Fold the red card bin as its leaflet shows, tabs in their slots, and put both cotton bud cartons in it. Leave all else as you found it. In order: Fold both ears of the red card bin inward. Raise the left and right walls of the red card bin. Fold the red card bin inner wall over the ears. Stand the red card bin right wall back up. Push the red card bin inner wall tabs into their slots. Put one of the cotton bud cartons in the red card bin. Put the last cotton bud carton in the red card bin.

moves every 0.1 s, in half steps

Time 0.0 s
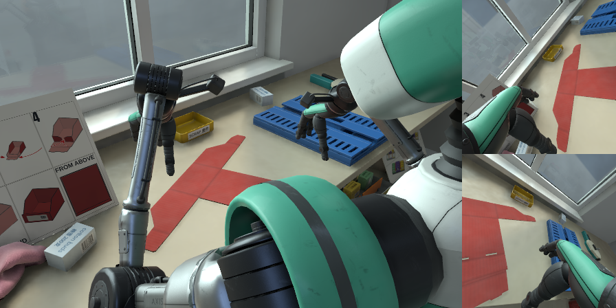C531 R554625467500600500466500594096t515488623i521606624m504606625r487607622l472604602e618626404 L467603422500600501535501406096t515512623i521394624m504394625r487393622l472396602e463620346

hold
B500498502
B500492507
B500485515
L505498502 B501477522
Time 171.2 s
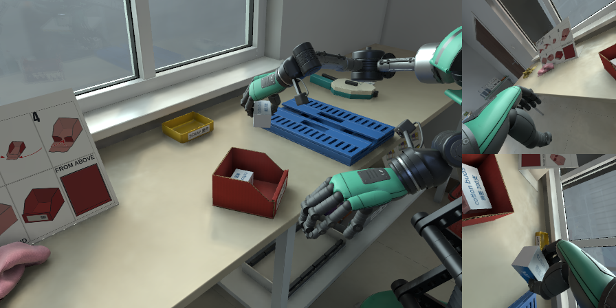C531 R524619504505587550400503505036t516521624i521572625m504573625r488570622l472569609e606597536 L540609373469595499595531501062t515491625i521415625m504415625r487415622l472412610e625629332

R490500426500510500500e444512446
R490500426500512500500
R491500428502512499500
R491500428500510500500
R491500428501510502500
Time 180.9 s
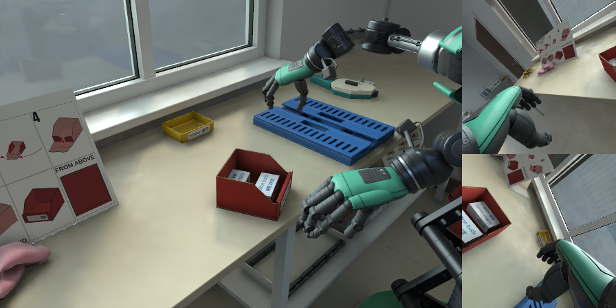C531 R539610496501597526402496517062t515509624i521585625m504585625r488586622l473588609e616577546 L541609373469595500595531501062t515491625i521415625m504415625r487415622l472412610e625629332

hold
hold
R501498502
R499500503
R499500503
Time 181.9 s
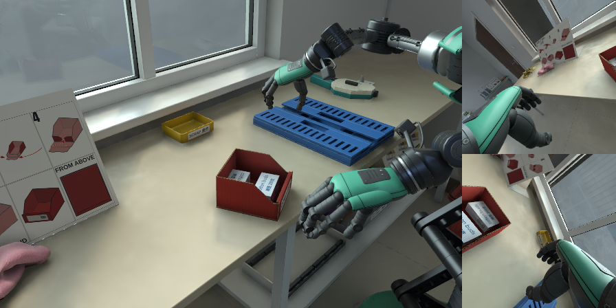C531 R539610497501597526402497517062t515509624i521585625m504585625r488586622l473588609e616577546 L540609373469595500595531501062t515491625i521415625m504415625r487415622l472412610e625629332

hold
hold
hold
hold
hold
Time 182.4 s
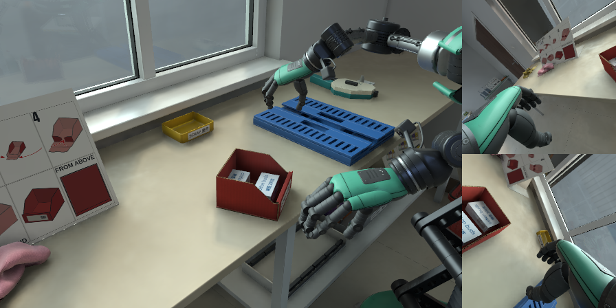C531 R539610497501597526402497517062t515509624i521585625m504585625r488586622l473588609e616577546 L540609373469595500595531501062t515491625i521415625m504415625r487415622l472412610e625629332

done
